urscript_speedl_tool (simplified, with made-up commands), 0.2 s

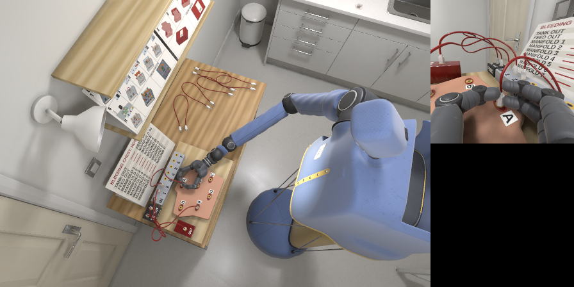R -202 1549 386, -77 15 -62, -63 -2 78, 2, tips 0 -15 158, 15 9 160, -15 12 160. Base. Camera 2438, 0 93 38, 100 0 0

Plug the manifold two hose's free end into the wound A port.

speedl(in_tool([0.001, -0.005, -0.002, 0.00, 0.00, 0.00]), a=5)
rq_move(212)
set_thumb([0.000, -0.048, 0.008])
set_index([0.000, 0.053, 0.007])
set_middle([0.000, 0.053, 0.012])
set_base([0.000, 0.000, 0.00])
